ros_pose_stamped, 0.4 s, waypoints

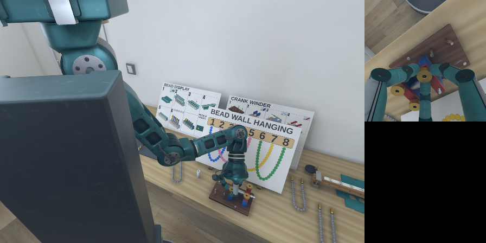R 118 -393 79, -1 0 -100, 99 -14 -1, 21, tips 0 -20 152, 15 9 152, -17 10 152. Base. Camera -343 -175 738, 83 -4 -56, -7 -100 -3
pose: {position: {x: 0.1182, y: -0.3927, z: 0.0794}, orientation: {x: -0.755, y: -0.656, z: 0.002, w: 0.003}}
gripper: {position: 0.0208}
thumb: {thumb_x: 0.0000, thumb_y: -0.0196, thumb_z: 0.1519}
index: {index_x: 0.0147, index_y: 0.0085, index_z: 0.1522}
middle: {middle_x: -0.0169, middle_y: 0.0097, middle_z: 0.1522}
base: {forward: 0.0000, left: 0.0000, turn_left: 0.000}

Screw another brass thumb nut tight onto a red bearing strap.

pose: {position: {x: 0.1170, y: -0.3937, z: 0.0806}, orientation: {x: -0.432, y: -0.902, z: 0.000, w: 0.001}}
gripper: {position: 0.0258}
thumb: {thumb_x: 0.0000, thumb_y: -0.0221, thumb_z: 0.1517}
index: {index_x: 0.0170, index_y: 0.0093, index_z: 0.1515}
middle: {middle_x: -0.0190, middle_y: 0.0108, middle_z: 0.1522}
base: {forward: -0.0001, left: 0.0000, turn_left: 0.001}
